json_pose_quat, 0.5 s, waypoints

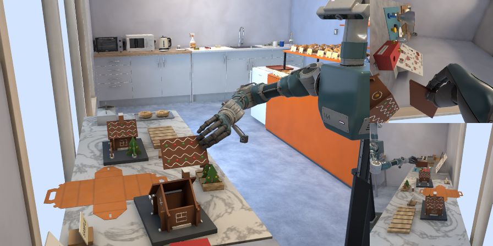R 534 -20 246, 86 29 -41, -12 91 39, 1, tips 15 39 125, 21 55 127, 5 54 126, -12 50 122, -27 50 109. Base. Camera 818 966 630, -21 -93 -29, -97 23 -2
{"arm": {"position": [0.534, -0.020, 0.246], "rotation": [0.502, 0.048, 0.839, 0.203], "gripper": 0.001, "thumb": [0.015, 0.039, 0.125], "index": [0.021, 0.055, 0.127], "middle": [0.005, 0.054, 0.126], "ring": [-0.012, 0.050, 0.122], "little": [-0.027, 0.050, 0.109]}, "base": [0.000, 0.000, 0.000]}

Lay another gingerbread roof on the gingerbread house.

{"arm": {"position": [0.563, 0.040, 0.191], "rotation": [0.482, 0.083, 0.811, 0.322], "gripper": 0.000, "thumb": [0.013, 0.060, 0.116], "index": [0.020, 0.041, 0.121], "middle": [0.004, 0.052, 0.125], "ring": [-0.012, 0.045, 0.120]}, "base": [0.000, 0.000, -0.001]}
